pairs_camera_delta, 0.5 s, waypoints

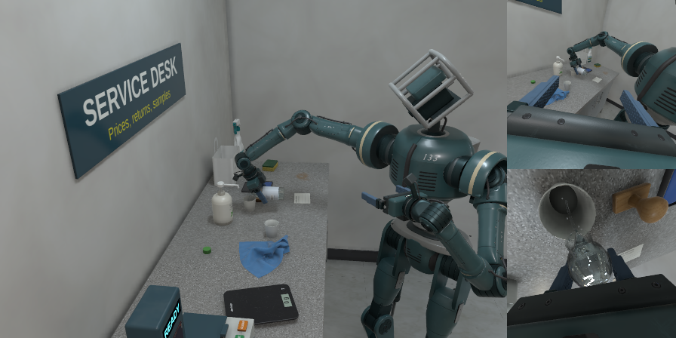R 53 121 1985, 48 75 46, 14 -59 80, 56. L 377 70 1297, -37 -25 89, 93 -15 34, 110. Camera 958, -4 -92 -39

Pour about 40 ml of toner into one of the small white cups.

R: position x=+0 y=-3 z=-1 rotation rx=-0.5 ry=+1.6 rz=-3.6 grip=-8 | L: position x=+1 y=+0 z=+0
